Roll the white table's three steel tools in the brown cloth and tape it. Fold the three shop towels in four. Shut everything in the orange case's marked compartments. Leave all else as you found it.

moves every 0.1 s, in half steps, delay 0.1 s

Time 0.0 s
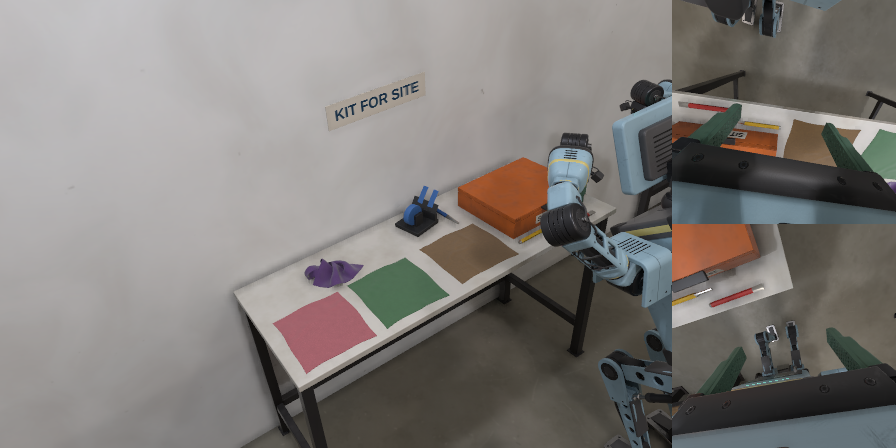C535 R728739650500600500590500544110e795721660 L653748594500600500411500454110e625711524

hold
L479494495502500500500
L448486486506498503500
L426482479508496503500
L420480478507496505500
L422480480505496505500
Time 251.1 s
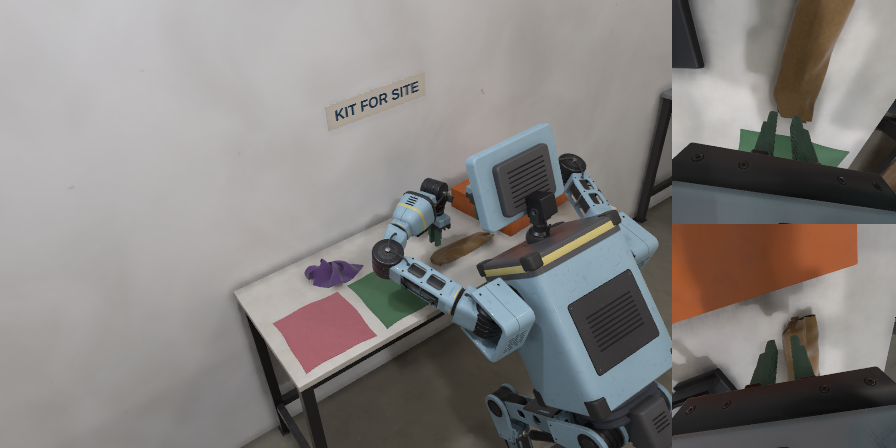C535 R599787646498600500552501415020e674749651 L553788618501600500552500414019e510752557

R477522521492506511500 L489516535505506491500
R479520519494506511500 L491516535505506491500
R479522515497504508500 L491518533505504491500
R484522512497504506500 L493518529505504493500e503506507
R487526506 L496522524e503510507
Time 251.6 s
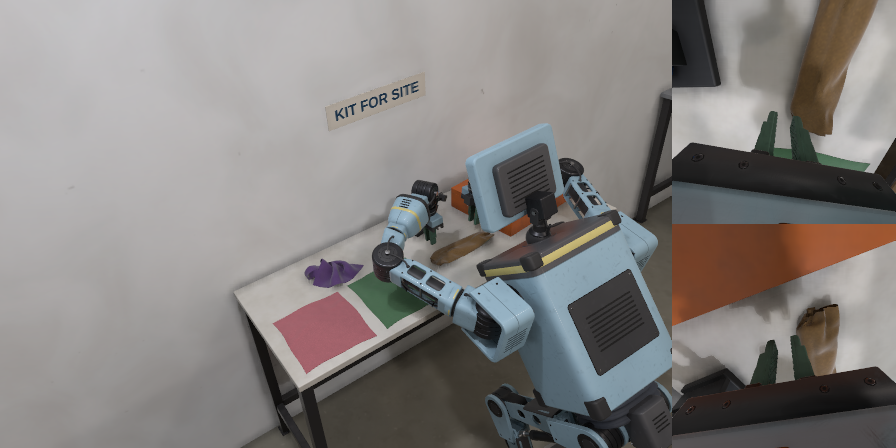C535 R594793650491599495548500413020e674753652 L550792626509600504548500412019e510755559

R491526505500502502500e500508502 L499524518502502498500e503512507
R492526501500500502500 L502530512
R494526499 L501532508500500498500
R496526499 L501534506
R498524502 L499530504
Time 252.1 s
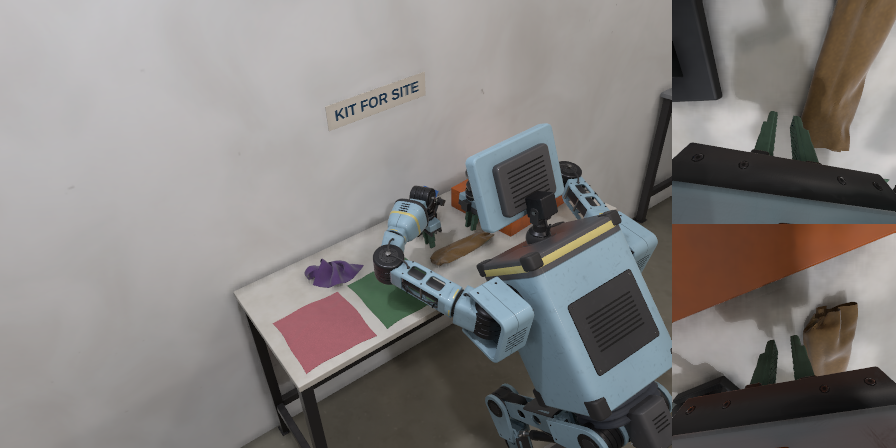C535 R591800651489599494548500412020e673757652 L550800630511599505547499412019e510760560

R498518500 L500522500
R500512500 L500514500
L500506500
hold
hold
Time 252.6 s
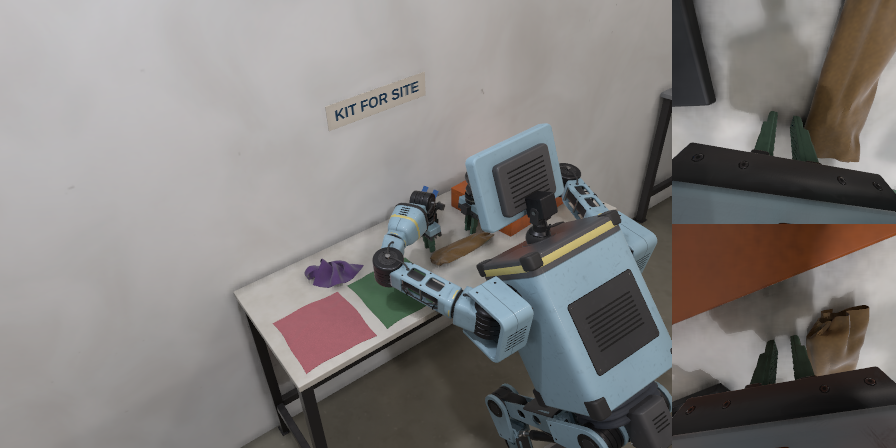C535 R591803651489599495548500412020e673759653 L550804630511599505547499412019e510762560

R503500492 L503500494
R506500487 L506500489
R508500485 L508498485
R508500487 L508498485
R508500485 L508500485
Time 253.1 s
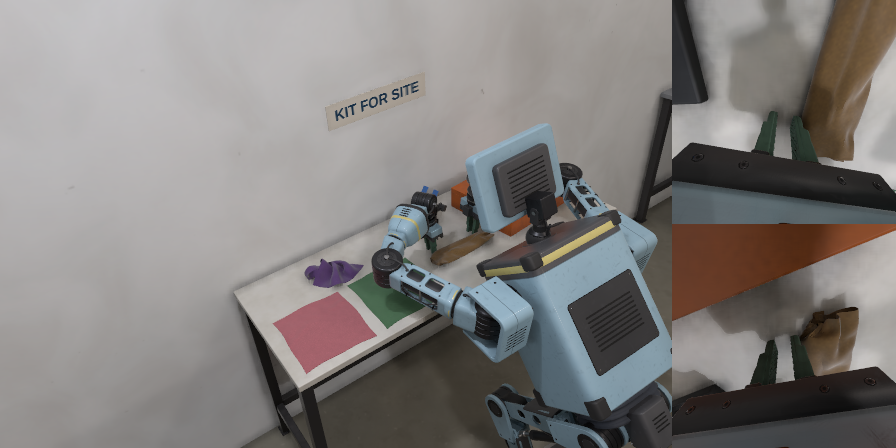C535 R593803648489599495548500412019e675759653 L551804627511599505547500412019e509762559

R506500485 L508500485
R506500485 L508500485
R508500485 L506500485
R508500485 L506500485
R508500485 L506500485
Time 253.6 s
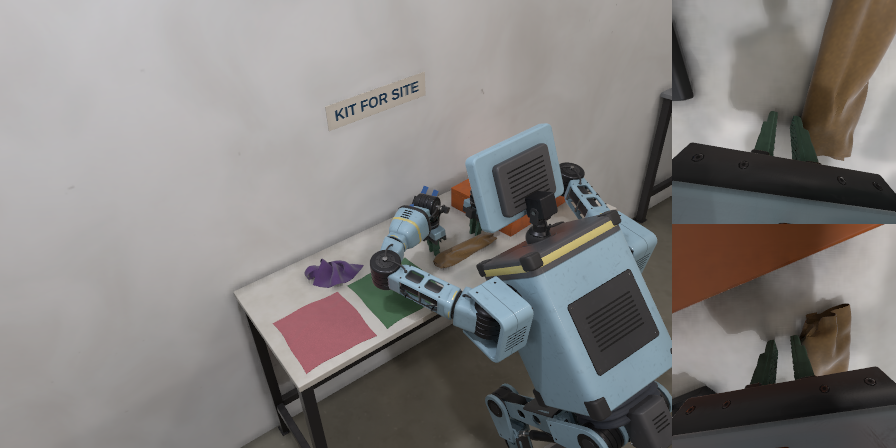C535 R595803644489599495548500412019e677759653 L553804623511599505547500412019e507762557

R508500485 L509500483
R508500485 L508500485
L505500491
hold
R500500500
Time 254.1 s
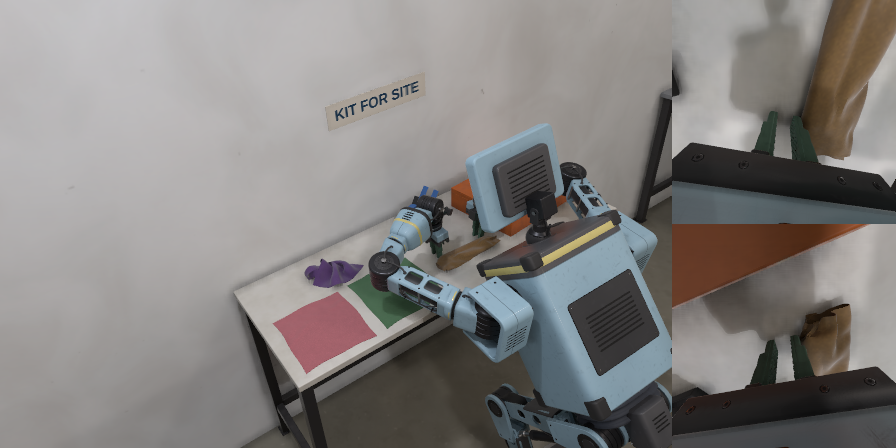C535 R596803642489599495548500412019e678759653 L555804621511599505547499412019e507762556

hold
R500498498 L500498500
R500486500 L500486502
R498474502500500500497 L500474502500500500497
R500468500 L500468500
R503468496 L501470496
